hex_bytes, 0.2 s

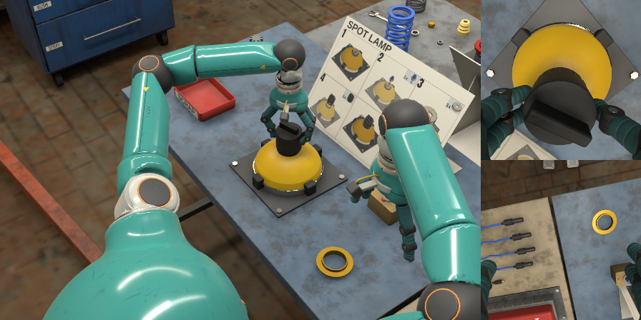R 224 874 706, 0 100 0, -43 0 90, 126, tips 0 -75 146, 12 74 147, -12 74 147. L 84 1055 1132, 2 100 0, -97 2 24, 56, tips 0 36 145, 12 -36 146, -12 -36 146. Base. Camera 1193, -2 71 70, 100 3 0

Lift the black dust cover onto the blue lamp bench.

8008008008008008000008008008008008008008008008008027FF7E6800800800ADA800800800800800800800800800800800800
